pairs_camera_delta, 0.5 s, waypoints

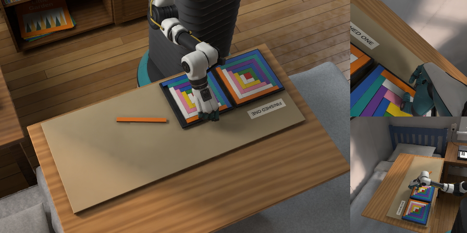R 121 -9 1798, -3 50 87, 46 77 -43, 13, tips 18 27 106, 17 67 108, 6 43 74, -10 40 66, -21 39 59. Base. Camera 1563, 4 -51 -86

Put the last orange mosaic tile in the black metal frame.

position x=-55 y=-8 z=-25 rotation rx=-0.3 ry=+3.0 rz=+5.5 grip=-1 thumb thumb_x=+0 thumb_y=+0 thumb_z=+0 index index_x=+0 index_y=-1 index_z=+0 middle middle_x=+0 middle_y=+0 middle_z=+0 ring ring_x=+0 ring_y=+0 ring_z=+0 little little_x=+1 little_y=-1 little_z=+0 | base forward=+0 left=+0 turn_left=+0.0
